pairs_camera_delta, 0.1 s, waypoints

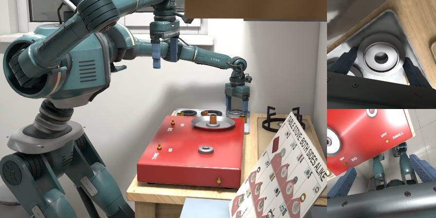R 6 -144 1505, 1 97 26, -43 24 -87, 110. L 316 13 2168, 0 97 26, 55 22 -81, 91. Base. Camera 602, -1 -97 -26

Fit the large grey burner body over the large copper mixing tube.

L: position x=+0 y=+0 z=+0 rotation rx=+0.0 ry=+0.1 rz=-0.1 grip=-6 | base forward=+0 left=+0 turn_left=+0.0
